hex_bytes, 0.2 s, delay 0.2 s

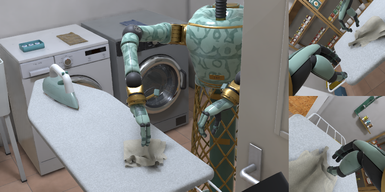R -39 690 1131, -2 99 -10, 19 -10 -98, 22, tips 13 22 105, 18 57 106, 4 57 105. L 165 660 1113, -19 97 -14, 83 23 51, 30, tips 12 -18 104, 18 -60 105, 3 -60 105. Camera 1642, -2 42 91, 100 6 0

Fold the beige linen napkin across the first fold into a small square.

6DC82588B7D57F48858CD8008008008008008008008008008047F8804800800800A23800800800800800800800800800
